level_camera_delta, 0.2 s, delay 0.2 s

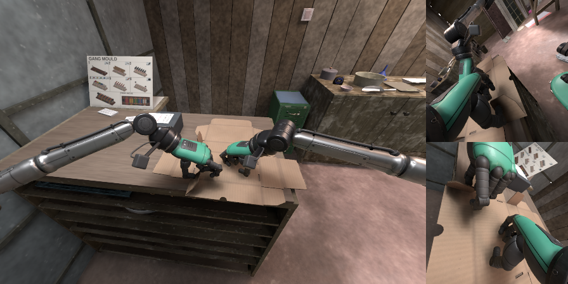R 68 414 358, -1 100 1, -74 -1 67, 17, tips 14 24 104, 17 70 105, 6 43 74, -10 40 65, -21 39 59. L -36 378 297, 13 99 -1, -99 13 3, 24, tips 16 -21 105, 16 -77 108, 6 -43 74, -10 -40 66, -21 -39 60. Base. Head 6 32. Camera 422, -1 63 78, 100 1 0

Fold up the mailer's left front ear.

R502517499499500500504t503497502i499501503m500500500l500500500 L515527498500500499504t500505501i500500500m500500500r500500500l500500500 B500500500 E499500
